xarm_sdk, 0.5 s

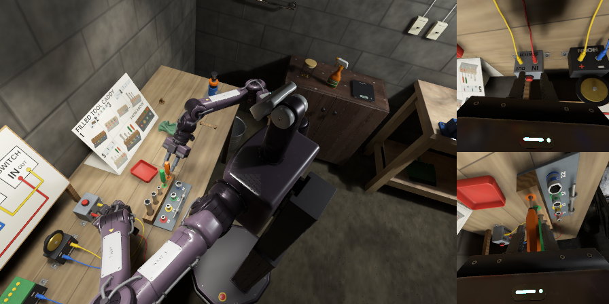R 435 78 144, -9 64 -77, -99 -14 0, 31. L 448 393 138, 64 10 -76, -15 99 1, 27. Base. Camera -71 460 1100, 31 -53 -79, -76 -63 13
right.set_servo_cartesian([435.1, 77.6, 144.2, 179.8, 39.9, -82.0])
right.set_gripper_position(237)
left.set_servo_cartesian([448.2, 393.5, 137.5, 179.6, 40.4, -171.4])
left.set_gripper_position(208)
base.move(0.0, 0.0, 0.0)

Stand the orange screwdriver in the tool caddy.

right.set_servo_cartesian([436.7, 69.4, 157.8, 179.8, 39.9, -82.0])
left.set_servo_cartesian([448.3, 393.5, 137.5, 179.5, 40.4, -171.4])
base.move(0.1, -0.2, 0.0)
